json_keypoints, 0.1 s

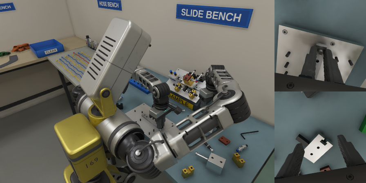R 540 -140 87, 0 0 -100, 95 -32 0, 62. L 308 -31 43, 0 0 -100, -100 -4 0, 14. Base. Camera -136 -461 659, 49 67 -55, 78 -62 -6
{"right": {"points": [540.5, -140.3, 206.8, 501.2, -127.1, 86.9, 579.2, -153.3, 86.7]}, "left": {"points": [307.7, -30.9, 162.8, 290.6, -31.6, 42.8, 324.9, -30.2, 42.8]}, "base": [0.0, 0.0, 0.000]}

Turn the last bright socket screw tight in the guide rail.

{"right": {"points": [540.7, -140.1, 206.6, 501.4, -126.9, 86.7, 579.3, -153.1, 86.5]}, "left": {"points": [307.6, -31.0, 162.8, 286.4, -34.5, 42.8, 329.1, -27.4, 42.8]}}
